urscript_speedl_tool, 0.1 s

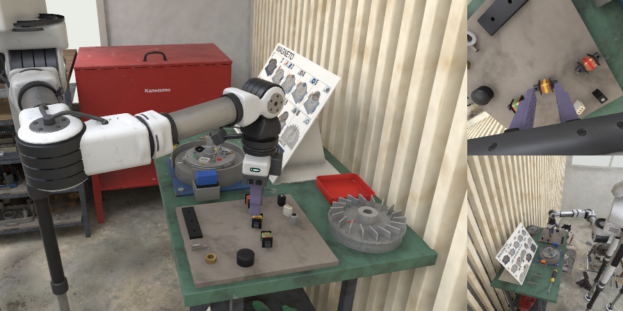R 56 468 761, -1 100 0, 18 0 98, 29. Base. Camera 519, 1 43 90, 100 -2 0

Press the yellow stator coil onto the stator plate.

speedl(in_tool([-0.006, 0.002, -0.004, 0.00, 0.00, 0.00]), a=5)
rq_move(187)
set_base([0.000, 0.000, 0.00])
